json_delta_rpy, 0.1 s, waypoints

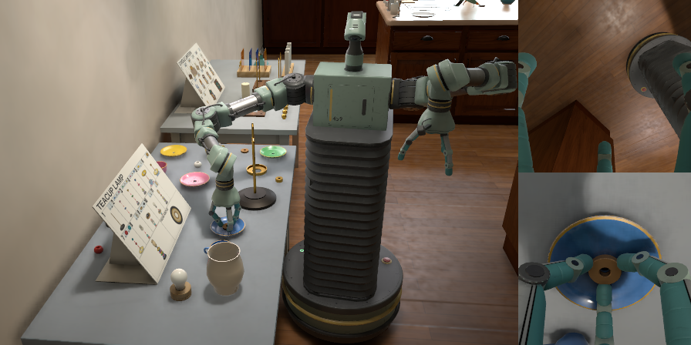R 495 -368 760, 0 0 -100, 0 100 0, 31, tips 0 -23 146, 20 12 146, -21 12 146. L 503 258 1071, 0 0 -100, 0 -100 0, 142, tips 0 82 147, 71 -41 147, -71 -41 147. Base. Camera 1844 98 1704, -86 -22 -47, -24 97 -3

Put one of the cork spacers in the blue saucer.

{"right": {"position": {"x": 0.1, "y": 0.0, "z": 0.1}, "rotation": {"roll": 0.2, "pitch": 0.1, "yaw": 0.0}, "grip": 0.25, "thumb": {"thumb_x": 0.0, "thumb_y": -2.9, "thumb_z": 0.1}, "index": {"index_x": 3.0, "index_y": 1.6, "index_z": 0.2}, "middle": {"middle_x": -2.8, "middle_y": 1.3, "middle_z": 0.1}}, "left": {"position": {"x": 0.0, "y": 0.4, "z": -0.1}, "rotation": {"roll": 0.0, "pitch": -0.1, "yaw": 0.0}}, "base": {"forward": 0.0, "left": -0.1, "turn_left": 0.0}}
